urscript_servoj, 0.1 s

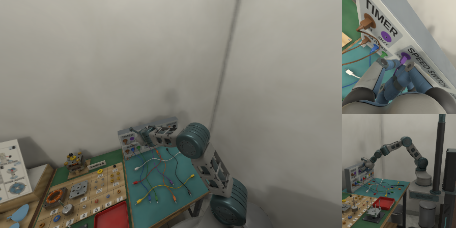R joints 69 -101 31 90 22 18 106, 674 55 181, 70 2 -72, 3 -100 0, 0, tips 0 -10 158, -23 0 94, 0 10 157, 17 0 122. Torso joints 586. Base. Camera 20 126 760, 79 -35 -51, -41 -91 0
servoj([1.1983, -1.7642, 0.5393, 1.5731, 0.3837, 0.3127, 1.8502])
rq_move(254)
set_thumb([0.000, -0.010, 0.158])
set_index([-0.023, 0.000, 0.094])
set_middle([0.000, 0.010, 0.157])
set_ring([0.017, 0.000, 0.122])
set_torso([0.586])
set_base([0.000, 0.000, 0.0000])

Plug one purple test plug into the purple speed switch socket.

servoj([1.1723, -1.7216, 0.5655, 1.5317, 0.3773, 0.3148, 1.8389])
rq_move(255)
set_thumb([0.000, -0.005, 0.154])
set_index([-0.024, 0.000, 0.099])
set_middle([0.000, -0.002, 0.150])
set_ring([0.024, 0.000, 0.108])
set_base([0.000, 0.000, -0.0002])
